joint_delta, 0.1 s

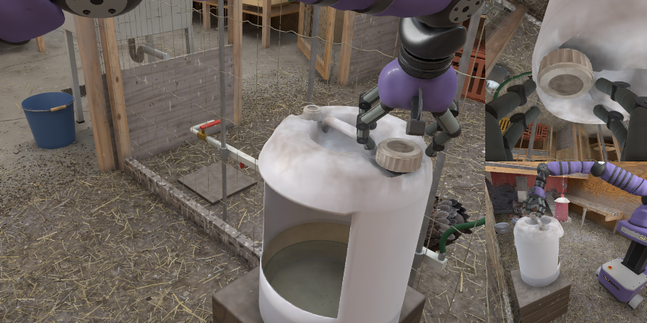R joints 54 66 49 50 -19 62 -151, 694 -325 769, 40 27 -88, -56 83 0, 69, tips 18 -42 147, 18 42 147, -18 42 147, -18 -42 146. Torso joints 355. Camera 122 -613 1057, 59 65 -49, 74 -67 0

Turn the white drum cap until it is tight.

R499500499498500500501501t500500500i500500500m500499500r500500500
